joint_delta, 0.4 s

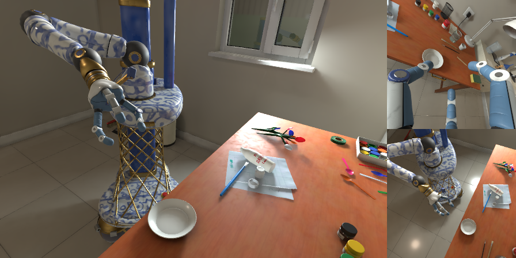R joints 90 73 88 138 51 -22 -49, 539 -17 949, 79 41 -46, 55 -81 22, 77, tips 0 -48 147, 39 23 147, -39 23 147. Torso joints 479. Camera 1014 41 1193, -86 21 -46, 20 98 7

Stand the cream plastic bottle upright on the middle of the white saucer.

R289526505487446304589495t500505500i499499500m501499500
